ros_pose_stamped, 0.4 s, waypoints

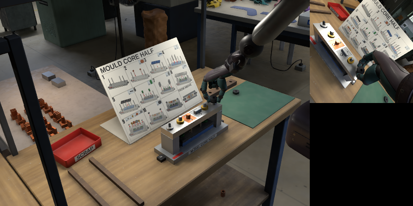R 567 7 126, -1 0 -100, 83 56 -1, 19, tips 13 29 124, 24 61 125, 7 65 125, -10 40 59, -21 40 54. Base. Camera -212 664 702, 76 -41 -50, -50 -87 -6
pose: {position: {x: 0.5668, y: 0.0067, z: 0.1259}, orientation: {x: -0.470, y: -0.883, z: 0.002, w: 0.003}}
gripper: {position: 0.0190}
thumb: {thumb_x: 0.0134, thumb_y: 0.0288, thumb_z: 0.1237}
index: {index_x: 0.0242, index_y: 0.0609, index_z: 0.1247}
middle: {middle_x: 0.0069, middle_y: 0.0645, middle_z: 0.1253}
ring: {ring_x: -0.0097, ring_y: 0.0403, ring_z: 0.0590}
little: {little_x: -0.0213, little_y: 0.0402, little_z: 0.0535}
base: {forward: 0.0000, left: 0.0000, turn_left: 0.000}

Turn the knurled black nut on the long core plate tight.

pose: {position: {x: 0.5675, y: 0.0056, z: 0.1256}, orientation: {x: -0.677, y: -0.736, z: 0.003, w: -0.002}}
gripper: {position: 0.0043}
thumb: {thumb_x: 0.0209, thumb_y: 0.0688, thumb_z: 0.1037}
index: {index_x: 0.0203, index_y: 0.0405, index_z: 0.1159}
middle: {middle_x: 0.0050, middle_y: 0.0413, middle_z: 0.1142}
ring: {ring_x: -0.0106, ring_y: 0.0421, ring_z: 0.0558}
little: {little_x: -0.0213, little_y: 0.0412, little_z: 0.0515}
